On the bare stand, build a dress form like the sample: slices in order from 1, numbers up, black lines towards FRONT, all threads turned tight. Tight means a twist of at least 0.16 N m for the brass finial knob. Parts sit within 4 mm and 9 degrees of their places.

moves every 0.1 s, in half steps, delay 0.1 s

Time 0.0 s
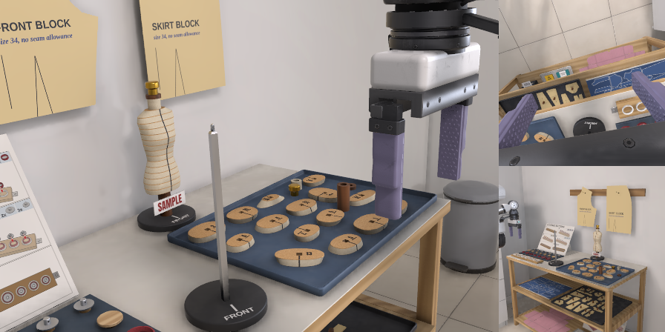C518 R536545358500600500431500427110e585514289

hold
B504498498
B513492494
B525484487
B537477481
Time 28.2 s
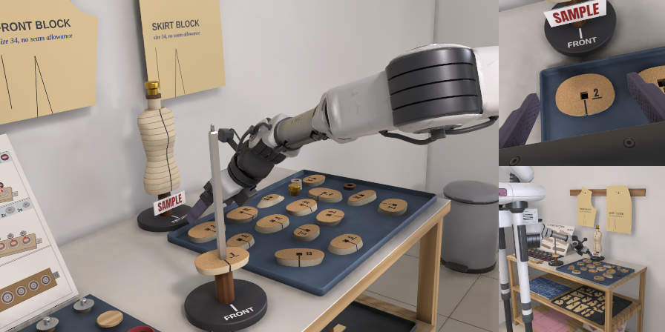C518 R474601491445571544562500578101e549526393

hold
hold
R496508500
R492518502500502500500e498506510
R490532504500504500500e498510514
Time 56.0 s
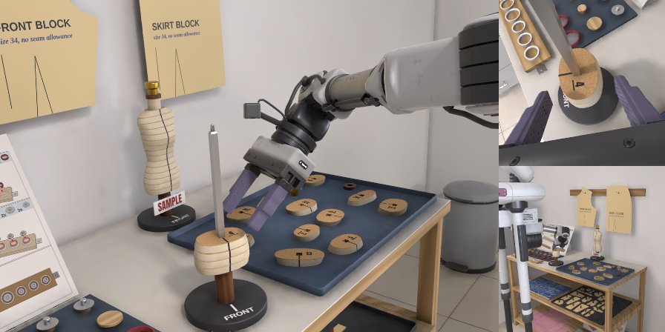C518 R495579432439570463448500586073e557517372

R581526569500476500500e467472590
R581528567500476500500e471456604
R581532567500478498497e477460608
R579534567500486498500e483470604
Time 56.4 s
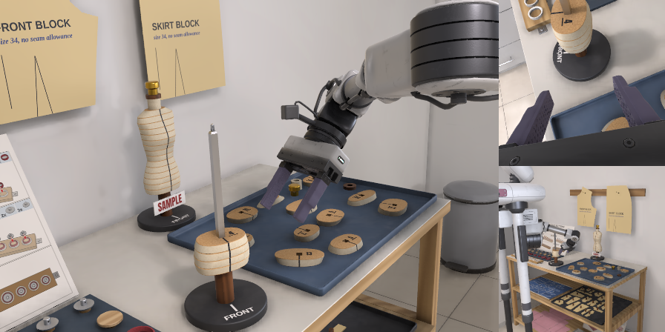C518 R512585446446571454435500576067e550511392

R579536567500492500500e487490596
R579538565e491508590
R577542565e495508588
R569542559e499514584
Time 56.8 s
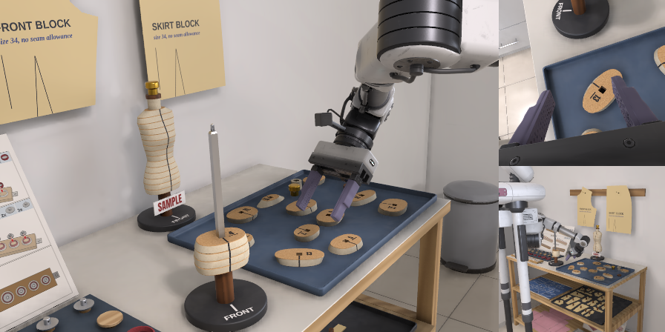C518 R529592460448570451431500572067e548510412

R559538551
R544532534
R526522520
R510512508
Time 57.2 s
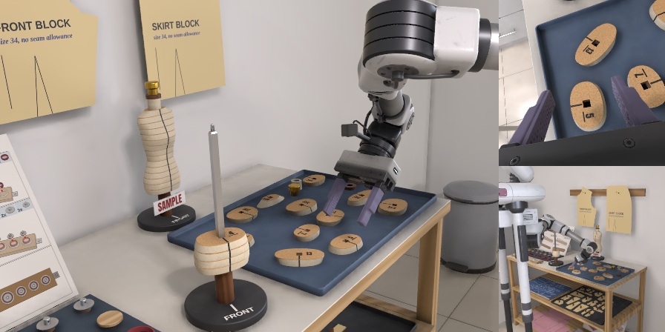C518 R540600470449570451431500572067e548515423

hold
R500500500
hold
R500502500
R496508498
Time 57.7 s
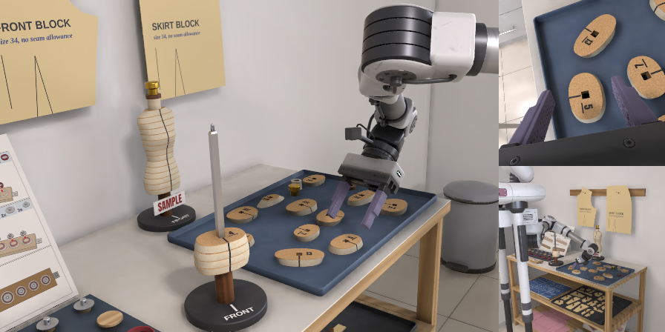C518 R541601470449571451431500572067e548515423

R494516496
R490530492500502500500
R488542490
R490538494
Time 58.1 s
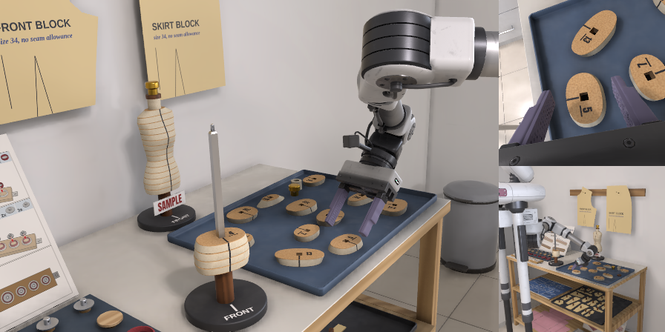C518 R539606469448571452432500573067e548518423

R496526498500500500477
R500516500
R500510500
R500506500
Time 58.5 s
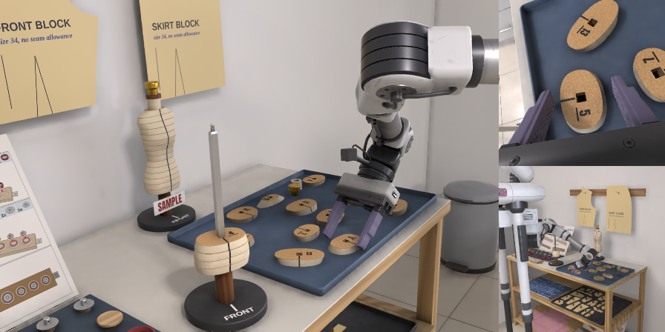C518 R538611468448571452432500573067e548521423

hold
hold
hold
hold
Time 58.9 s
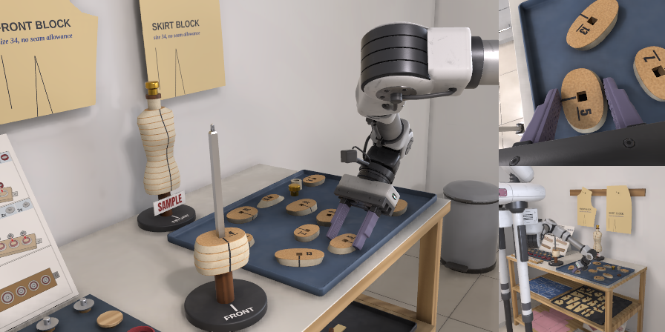C518 R538611468448571452432500573049e548521423

hold
hold
R500486500
R500470500
R498444498500502500500
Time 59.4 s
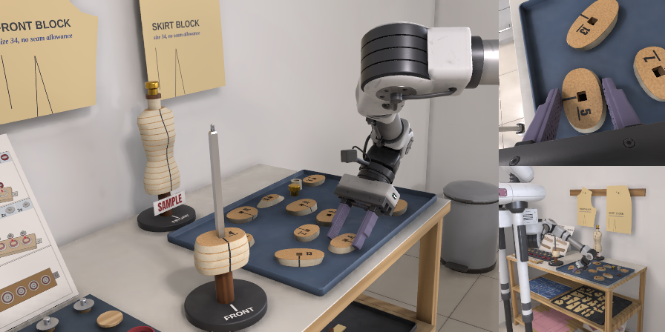C518 R538609468448571452432500573047e548519423

R496420496500504500500
R488402490500508500500
R482394486500512500500
R476394480498512500500
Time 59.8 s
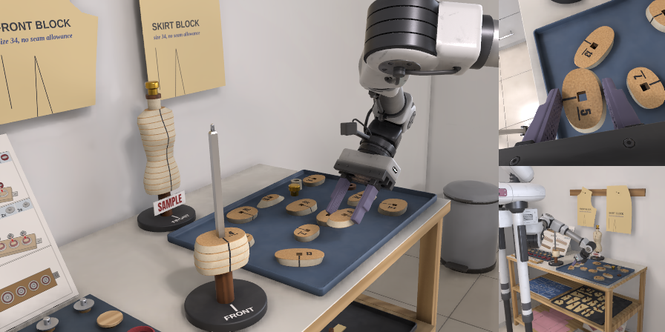C518 R537592467446571454435500576047e549505415

R470394476498512500500
R464398472500514500500
R462400470500514500500e529438428
R458404466500514500500e523468420
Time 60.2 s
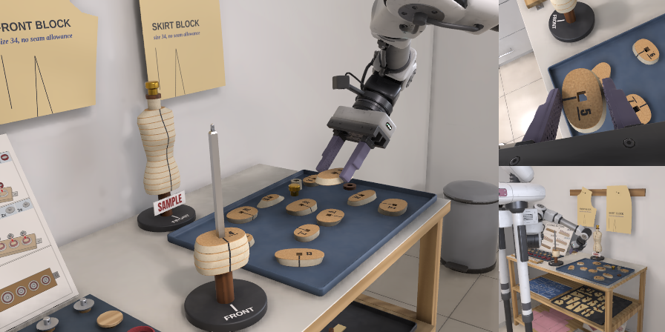C518 R530570462442571460443500582047e555490402

R452406462500514500500e527474418
R446412457500512500500e525488418
R442414455500510500500e523500424
R436422451e517514432
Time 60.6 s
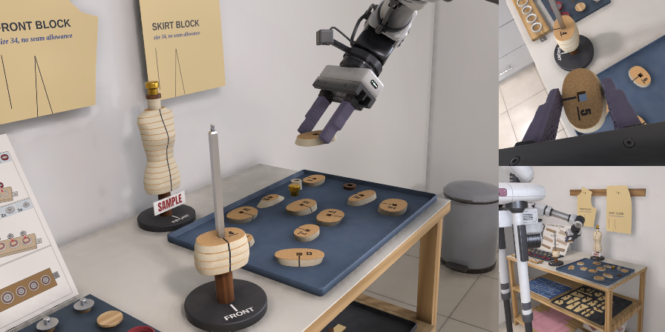C518 R520550454439571466451500587047e560488385

R433428447e515518442
R427438443e519508450
R423450439e514516454
R417464435e508530454
